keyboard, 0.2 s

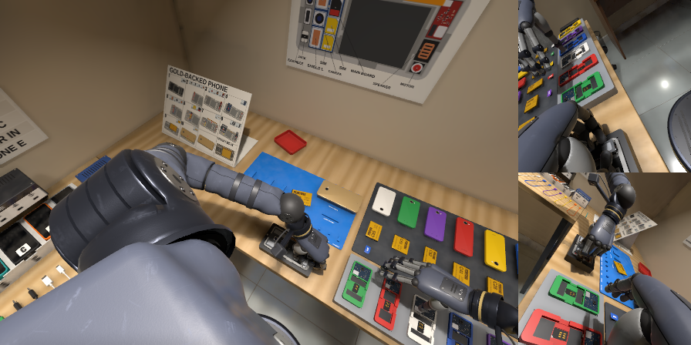R 361 627 128, -19 97 18, -70 -26 67, 96, tips 15 -12 123, 21 106 124, 4 106 125, -13 107 122, -28 104 102. L 137 683 213, -12 99 -3, -89 -9 45, 3, tips 17 -33 107, 18 -59 108, 6 -43 70, -10 -41 62, -22 -40 56. Base. Head 51 51. Camera 716, 0 78 63, 100 0 0

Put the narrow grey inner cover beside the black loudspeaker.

L> d1 f8 s1 x2
